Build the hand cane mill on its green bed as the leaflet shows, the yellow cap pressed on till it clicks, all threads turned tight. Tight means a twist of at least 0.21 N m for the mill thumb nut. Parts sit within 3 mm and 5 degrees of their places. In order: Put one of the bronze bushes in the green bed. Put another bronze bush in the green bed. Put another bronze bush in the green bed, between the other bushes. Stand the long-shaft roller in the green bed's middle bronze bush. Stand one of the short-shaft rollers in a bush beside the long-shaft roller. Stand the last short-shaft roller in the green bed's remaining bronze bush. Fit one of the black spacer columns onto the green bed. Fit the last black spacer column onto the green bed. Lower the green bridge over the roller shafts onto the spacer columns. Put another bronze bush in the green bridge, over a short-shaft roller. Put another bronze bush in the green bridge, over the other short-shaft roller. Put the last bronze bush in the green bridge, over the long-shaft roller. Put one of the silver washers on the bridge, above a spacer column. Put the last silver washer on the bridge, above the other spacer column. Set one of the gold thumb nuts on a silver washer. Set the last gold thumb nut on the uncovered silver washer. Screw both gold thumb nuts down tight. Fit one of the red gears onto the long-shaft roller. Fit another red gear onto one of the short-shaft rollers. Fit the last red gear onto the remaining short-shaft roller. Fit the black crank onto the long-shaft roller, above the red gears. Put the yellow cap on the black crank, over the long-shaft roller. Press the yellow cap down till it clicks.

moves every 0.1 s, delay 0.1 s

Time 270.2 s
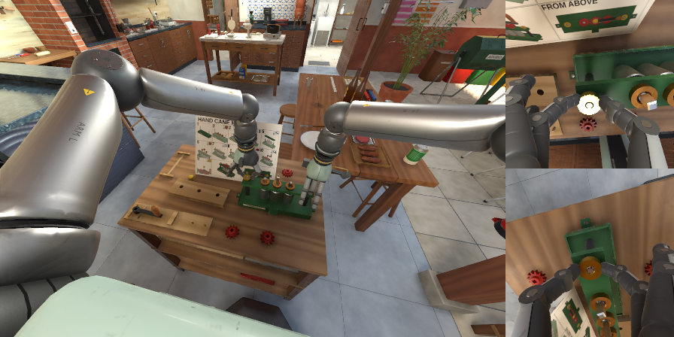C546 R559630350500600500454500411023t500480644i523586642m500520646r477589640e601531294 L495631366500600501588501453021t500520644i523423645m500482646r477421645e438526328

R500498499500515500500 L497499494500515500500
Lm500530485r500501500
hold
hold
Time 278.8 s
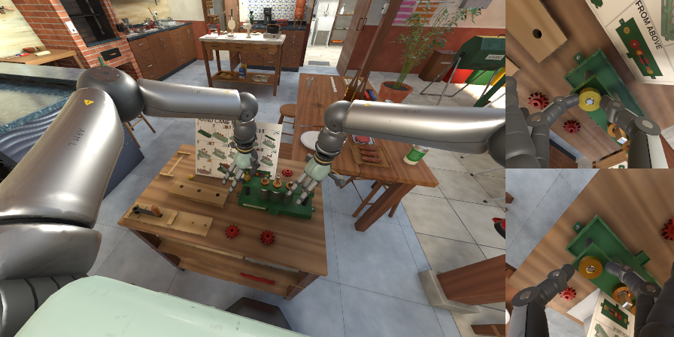C546 R559630350500600500420500440041t500470644i523603629m500529646r477603629e602533294 L495631365500600501583500556023t500521644i523406637m500481646r477410639e434533330

L499498498500517500500i500507504r500502501
L499498498500512500500i500507504m500544472r500501501
Li500507504
Li500507503
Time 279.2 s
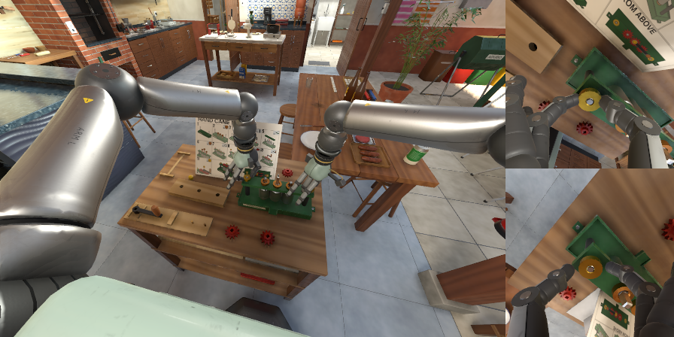C546 R559630350500600500420500440041t500470644i523603629m500529646r477603629e602533294 L494631365500600500592500539023t500521644i523416642m500481646r477413641e435532330

hold
Lt500476489i500502501m500535481r500499499
Lt500491497i500498499m500513496r500499500
Lt500501500i500497499m500500501r500500501
L500499498m500499500
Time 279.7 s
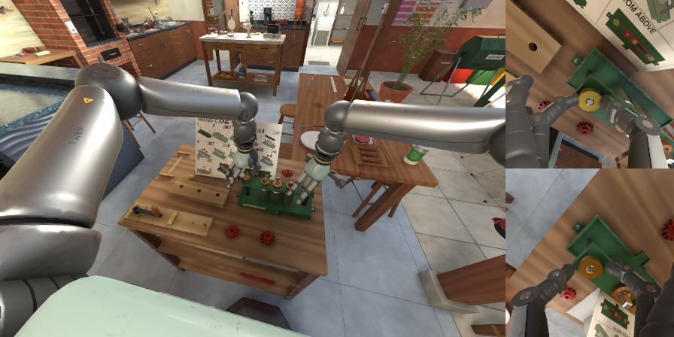C546 R559629350500600500420500440041t500470644i523603629m500529646r477603629e602533294 L494631365500600500592500539024t500522644i523420644m500480646r477413641e435532330

hold
Lt500500499m500500499
Lt500502500m500498500r500497498
Lt500506500i500493496m500493500r500493496
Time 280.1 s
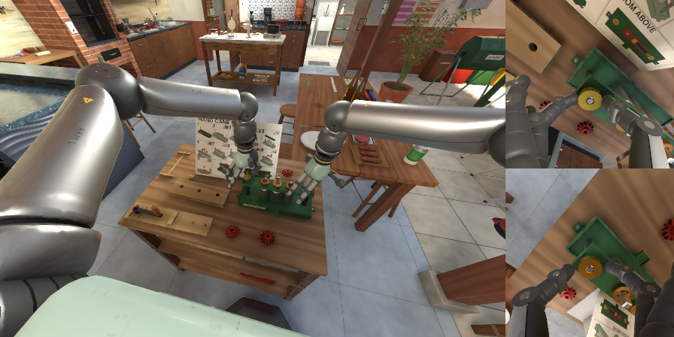C546 R559630350500600500420500440041t500470644i523603629m500529646r477603629e602533294 L495631365500600500592500539029t500525644i523418643m500478646r477417644e435532330

Lt500507500i500487492m500492500r500488492
Lt500505500i500487491m500495500r500484489
Li500488491r500488491
Li500491493r500494495
